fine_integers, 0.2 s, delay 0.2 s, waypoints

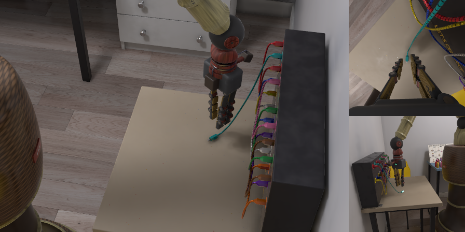R 644 181 842, -1 -2 -100, 71 -70 0, 24. Camera 603 -798 1878, -5 68 -73, 100 7 -1
64375,18067,84195,28902,12058,-296,2420

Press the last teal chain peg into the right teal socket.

64331,17758,80211,29387,10745,-181,2422
